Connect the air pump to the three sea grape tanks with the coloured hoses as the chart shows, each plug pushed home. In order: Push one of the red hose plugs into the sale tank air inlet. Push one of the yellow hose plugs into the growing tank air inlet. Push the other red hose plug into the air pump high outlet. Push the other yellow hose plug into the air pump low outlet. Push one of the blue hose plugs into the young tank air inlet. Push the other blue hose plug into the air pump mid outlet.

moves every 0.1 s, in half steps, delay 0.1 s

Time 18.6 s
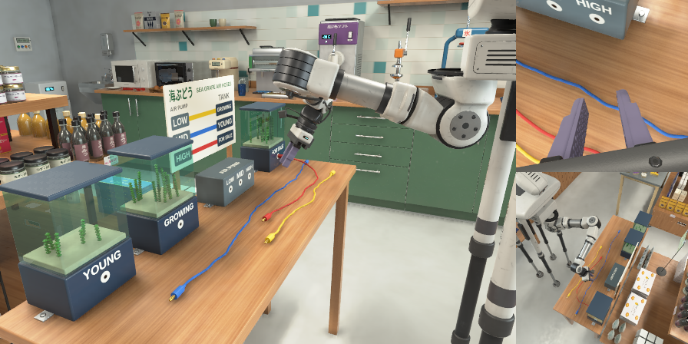C519 R520599539452587489477500597031e523518462

R486504371499452498500e500488413
R486502371499452498500e505488409
R487502373499454498500e511490407
R487504373500454500500e510518396
R487504373500456500500e514526392
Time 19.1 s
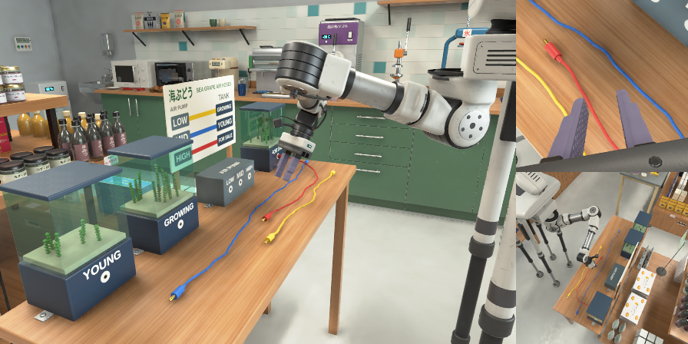C519 R517600506461588471439500579031e525517437

R486502376499458498500
R486502376499462498500
R487510380500466500500
R486518389500470500500e543502415
R484530411500474500500e533504438
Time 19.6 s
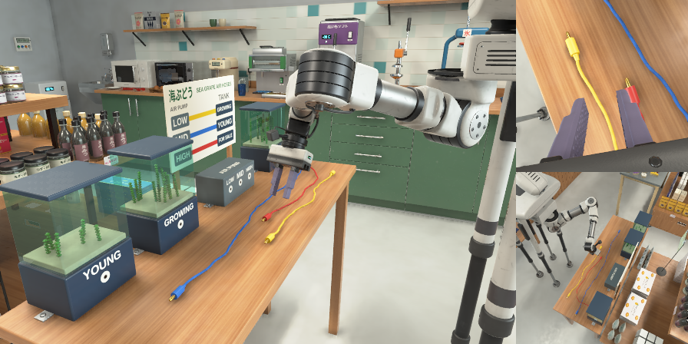C519 R514601474474588460416500554031e534519411

R486536437500482500500
R492526468499490498500
hold
R499500498
hold
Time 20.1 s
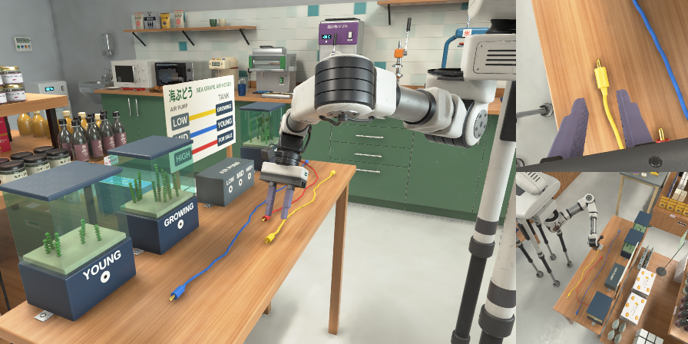C519 R512607463480588457410500544031e537521406

R499502498
R494516489
R490530480
R487536477
R488536479
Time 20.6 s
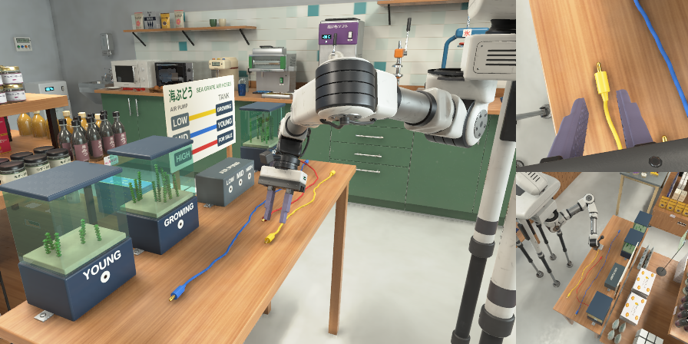C519 R510611460480588457410501544031e537524404

R489530483
R492526486
R494520489e502504496
R497514492
R498506497
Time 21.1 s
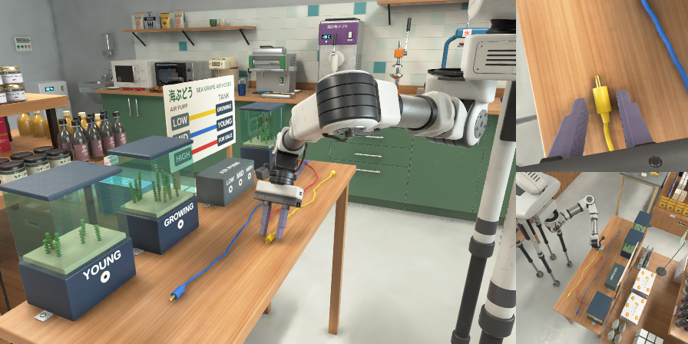C519 R508618456479588457410501544031e538527402

hold
hold
R500502500500502500469
R503502500
R503502500500500500500
hold
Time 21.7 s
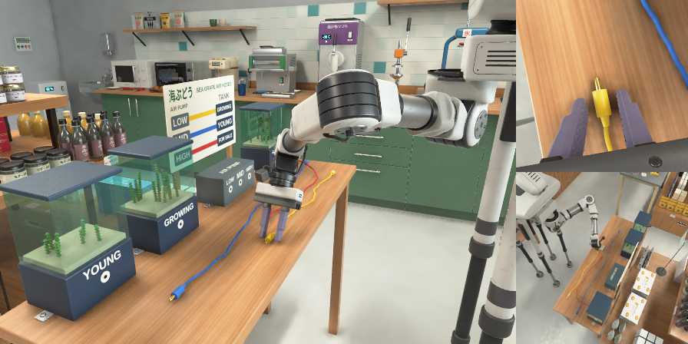C519 R508618456479588457411500545022e538527402

hold
hold
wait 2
R497482500
R495462497
R481446482
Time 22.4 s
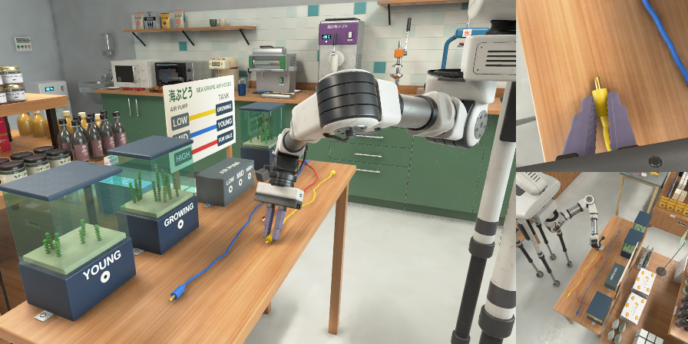C519 R508616456479588457410500544013e539525401

R465444469500504500500e531458478
R449456461500522500500e538472465
R442472459498542501500e545504447
R444488460498554501500
R447494465501556502500
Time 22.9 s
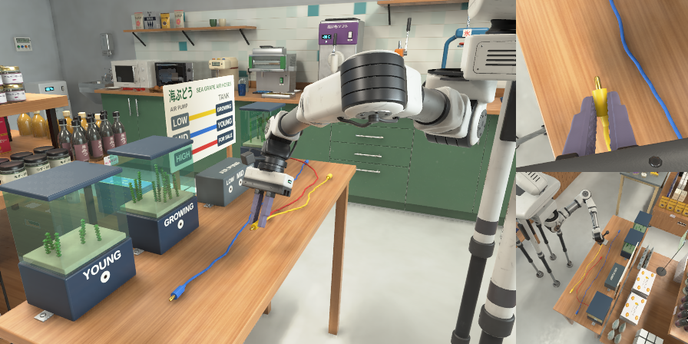C519 R497605447471588462421501561013e549521391

R451496470501556502500
R455496472501556502500e550492463
R458498472498556501500e548492467
R459498474498556501500e545496470
R459498477500556500500e540502474
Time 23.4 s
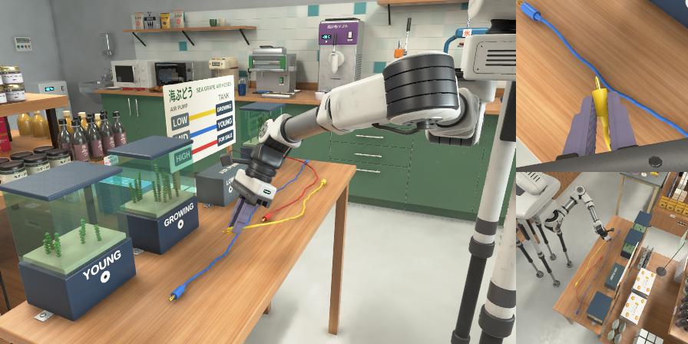C519 R485605439456588481461500592013e562520382

R457498478500554500500e534500478
R454498480500554500500e525506483
R452498484500556500500e516510488
R445498492501556502500e502516493
R442498497501554502500
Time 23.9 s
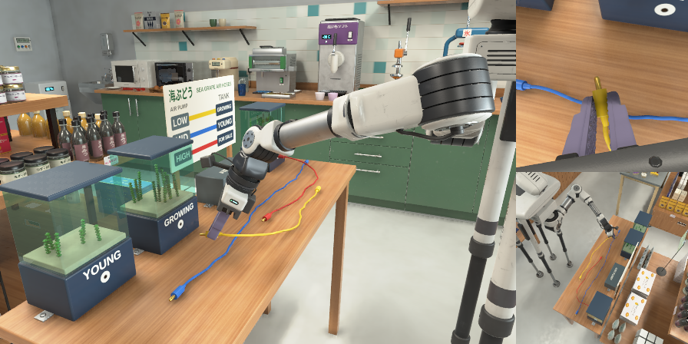C519 R473604434453588505510500599013e567522378

R438498508500546500500
R442500517500536500500
R466500514498520501500
R487498506498508501500
hold
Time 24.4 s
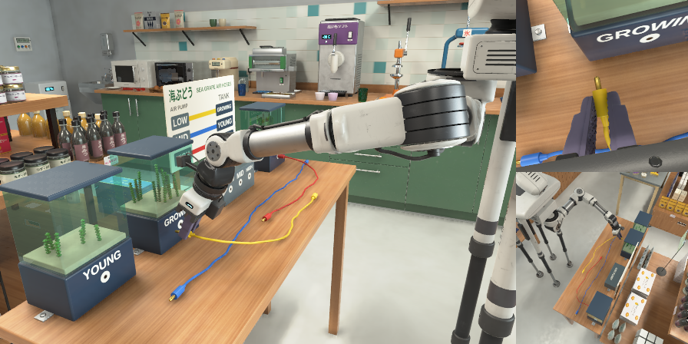C519 R460604436456588519540500592013e561528380

hold
hold
hold
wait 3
R506508521e492494506
R513514543e484494512
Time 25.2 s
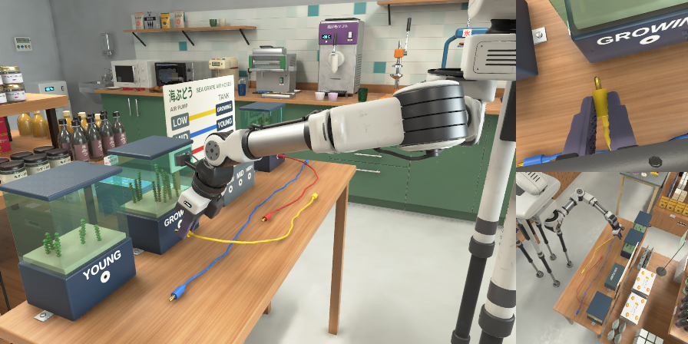C519 R460604436456588519540500591013e560528380

R516516556e480494516
R513518556e478496517
R508516552
R502514544
R493510533
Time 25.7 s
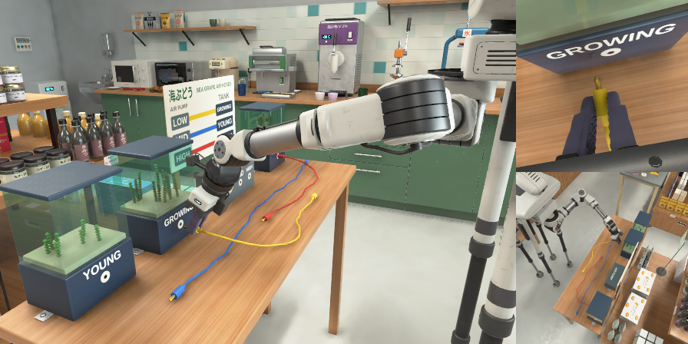C519 R463608450456588519540500591013e554528385

R488506520
R490502510
hold
hold
hold
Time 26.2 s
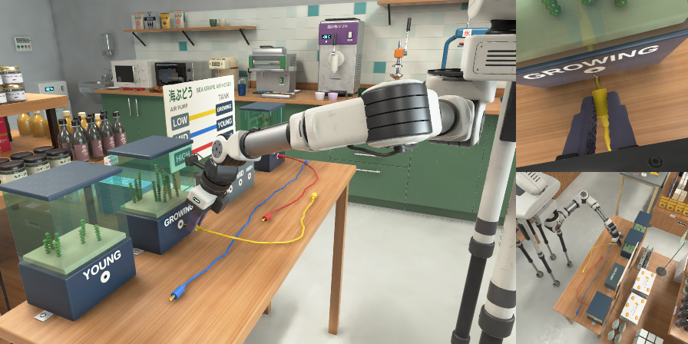C519 R461609454456588519540500591013e552529386

hold
R497500500
R493500501
R490498503
R489498506
R489500506
R488500504
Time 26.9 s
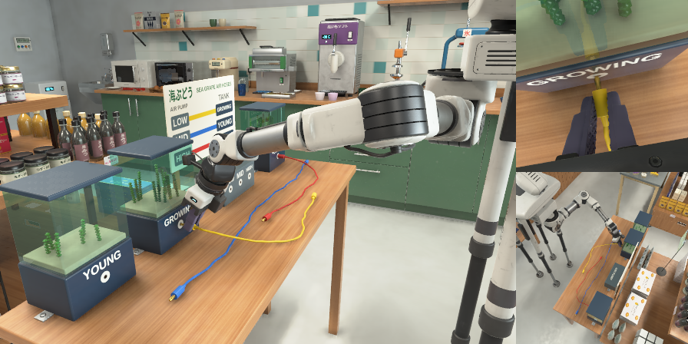C519 R459609454456588519541500591013e550530388

R488498504
R487500506501500502500e492496509
R485500507e492496509
R485498507501500504500e494502505
R482498509
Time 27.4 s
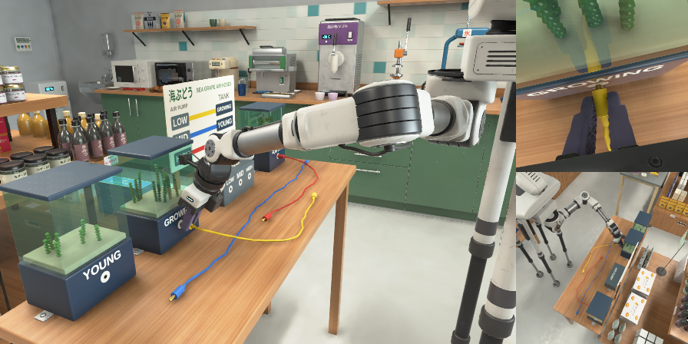C519 R457609455457588519541500591013e549529389

R479498509502500506500
R480498510
R485498507
hold
hold
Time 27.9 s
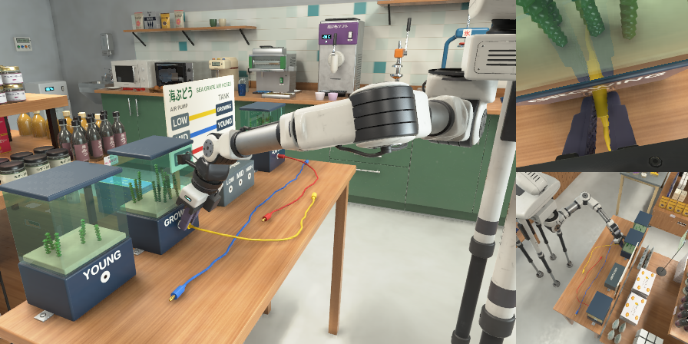C519 R456609456456588519541500591013e548530390

R492498503502500503500
R497500500501500502500
R500500497500500500500
R503500498
R503500498
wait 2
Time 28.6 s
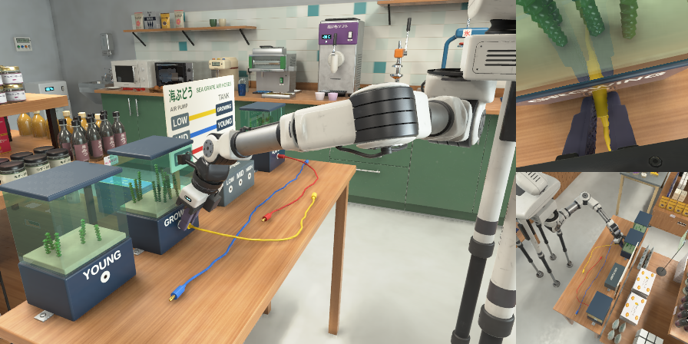C519 R456609456456588520541500591013e548530389

R503500498500500500518
R502500499
hold
hold
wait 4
R519474498500494500500
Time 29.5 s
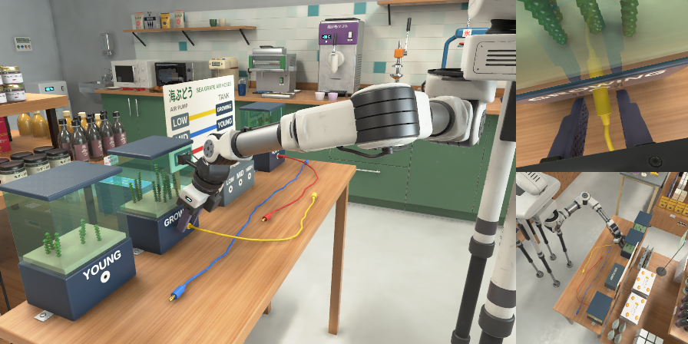C519 R456609455456588520541500591031e548530389

R538450500500488500500e525452490
R558446516500472500500e523436500
R570462534499458498500e507444512
R570482547499448498500e488480517
R564492549500446500500e471504525
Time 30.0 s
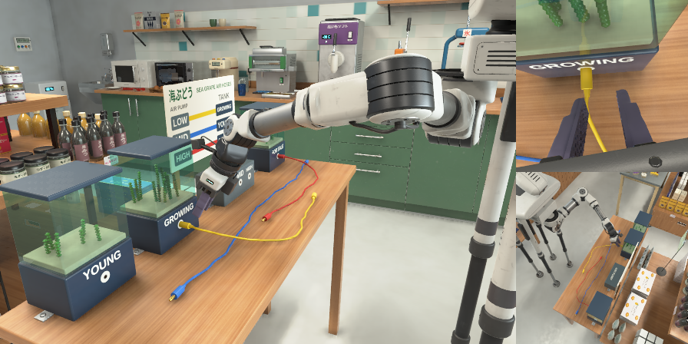C519 R469599460453588508518500598031e551519390

R558502548502446499500e462506535
R555500548502446499500e454494551
R556502545500444500500e450494560
R555502544499444498500e448500566
R556504545500446497500e451502567
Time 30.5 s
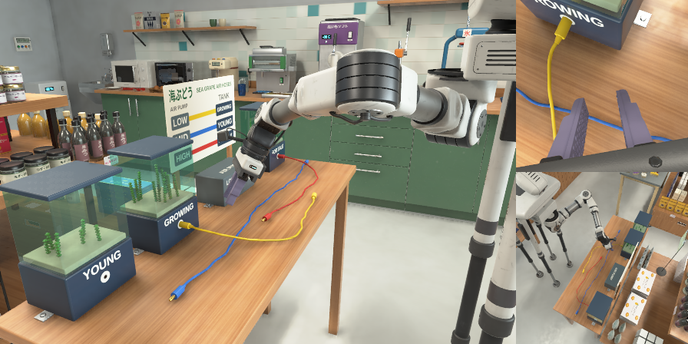C519 R484599472454588485469500595031e540519402

R556504545502446499500e453504570
R560504547500446500500e454508574
R561504549499446498500e457512577
R565506553499446498500e459516578
R566514552502448499500e467508582
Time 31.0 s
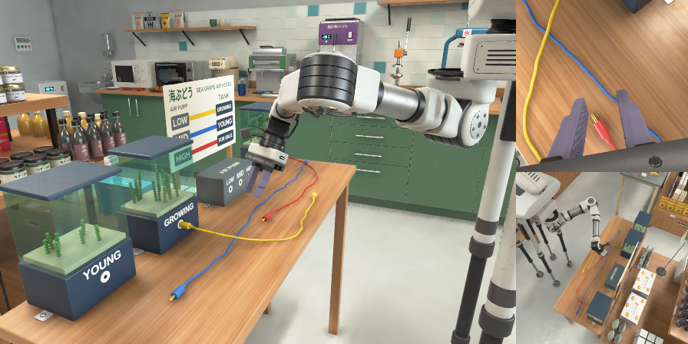C519 R499600485467588466428500569031e528522422

R555530538502454499500e475512565
R535540518500464500500e482520545
R516530508500480500500e489520521
R506512501
R502502499
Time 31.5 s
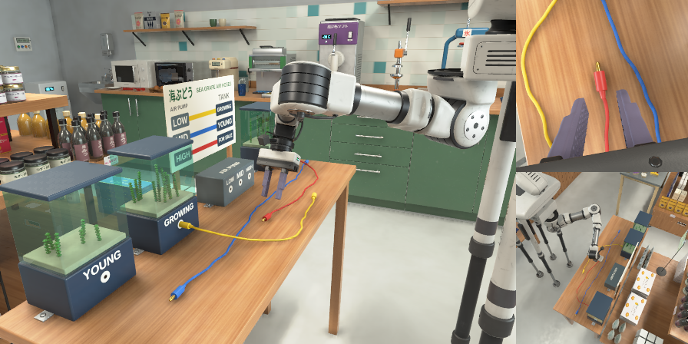C519 R509607492479588457410500544031e524525432

hold
R499504498
R495516491
R491530482500502500500
R488538479500504500500
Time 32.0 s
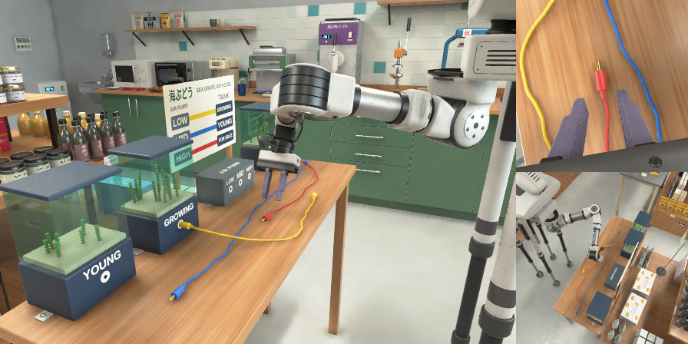C519 R509609491479588458410500544031e524527430

R490538480500506500500
R492532483
R494526487500504500500
R494520489
R495514494
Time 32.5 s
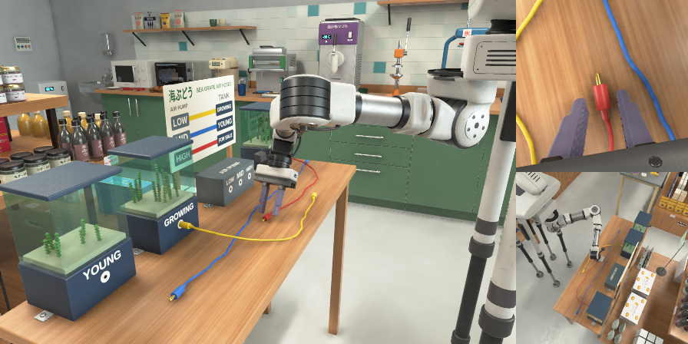C519 R507617486478588458412500548031e524531427

R498508497
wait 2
R500504500500500500469
hold
R500502500
hold
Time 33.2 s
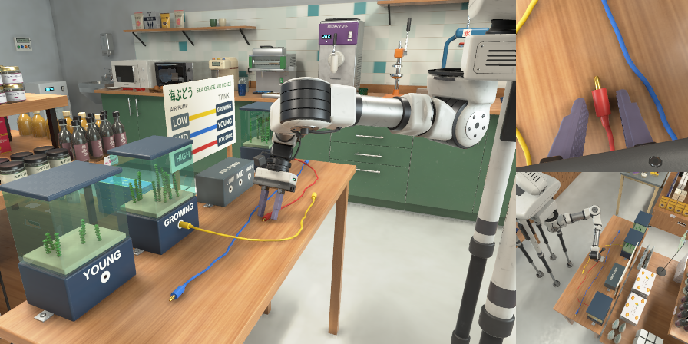C519 R506618486477588458412500548024e524531427

hold
hold
hold
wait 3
R499482498500504500500e505480496
R497458500500508500500e510462490
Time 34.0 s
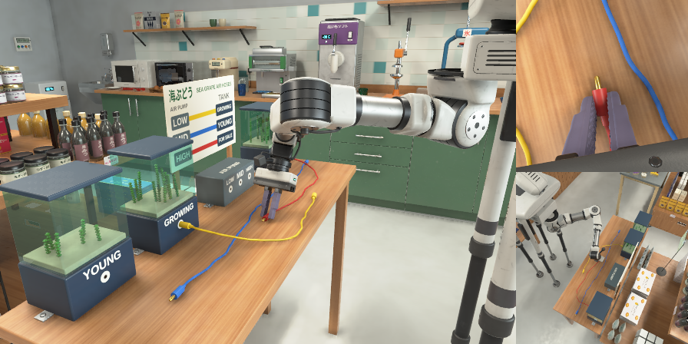C519 R506617485477588459413500549013e524530427

R498432501500522500500
R498420507500536500500
R499414518500546500500
R502418532500552500500e520462480
R505432549500556500500e507490489
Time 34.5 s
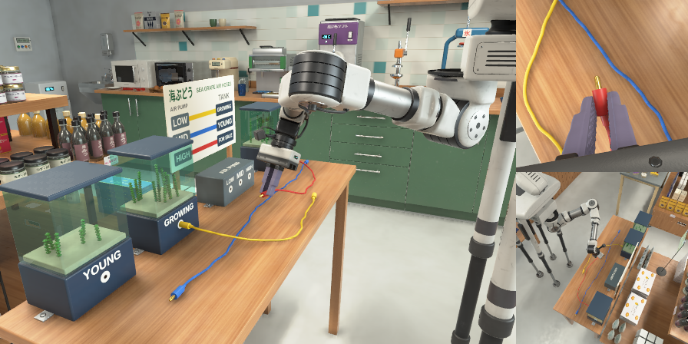C519 R506597489465588469434500575013e529518422

R508450562500556500500
R511472573498556501500
R512486580498556501500
R514494583500556500500e488502530
R515498584502556499500e489502531
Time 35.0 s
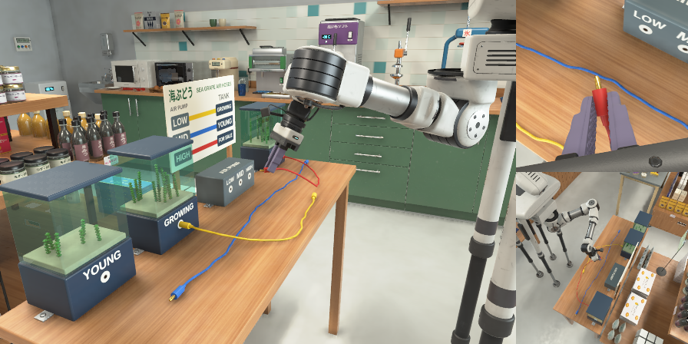C519 R508590508454588489479501598013e527518427

R518498588502558499500e489504531
R518498590501556502500e487510535
R514500596501556502500e486514544
R505502598500552500500e485516545
R489504583502540499500e488516540
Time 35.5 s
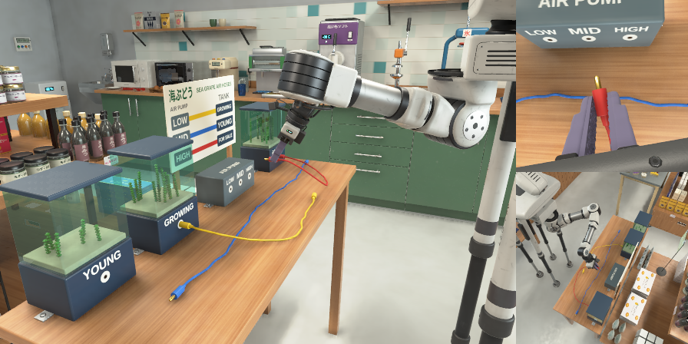C519 R512590532454588513529501596013e523520438

R475504563502526499500
R479504534503514500500
hold
hold
hold
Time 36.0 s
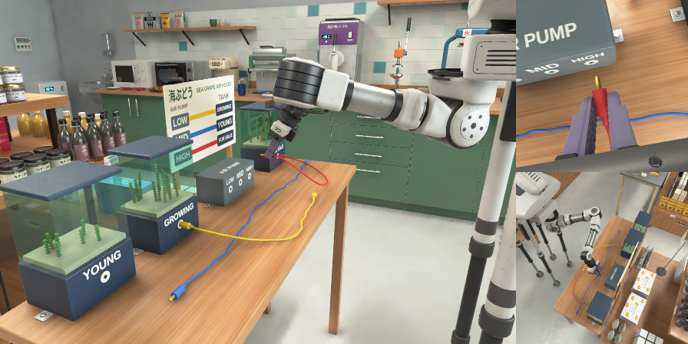C519 R508590541456588520541500591013e522523441

R493524498
R486548498
R482562499e493530508
R480562498
R479556499
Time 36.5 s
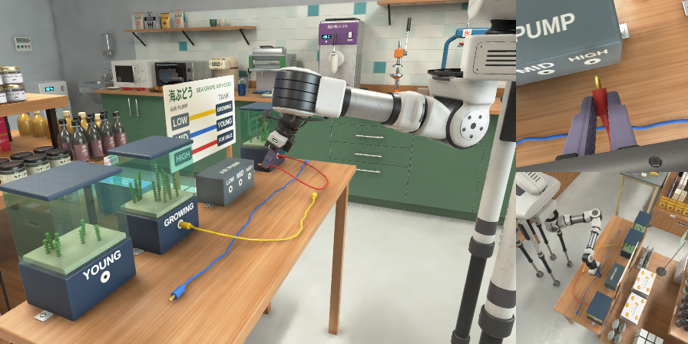C519 R505602540456588520540500591013e521529442

R477546503
R478530507
R481516508
R488506504
hold
